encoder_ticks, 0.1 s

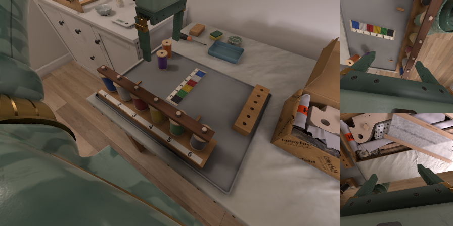R joints 152 -10 121 77 10 103 95, 537 -430 323, 0 0 -100, 0 -100 0, 110. L joints 134 55 -95 115 156 -128 14, 460 260 262, -1 5 -100, -100 2 1, 110. Torso joints 184. Base. Head 36 57. Camera 195 41 462, 44 32 -84, 59 -80 0
3778,1935,3420,2930,2157,3215,3134,110,3573,2678,962,3353,3828,595,2212,110,184,0,0,2048,2462,2698

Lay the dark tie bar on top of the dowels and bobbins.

done
